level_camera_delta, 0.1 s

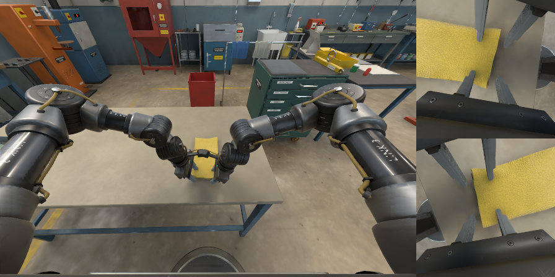R 24 558 323, -31 94 16, 11 -13 99, 45. L -61 558 331, 33 94 8, -11 12 -99, 45. Base. Head 0 45. Camera 1402, 0 71 71, 100 0 0

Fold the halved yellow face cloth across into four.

R500507500 L500507500 B500500500
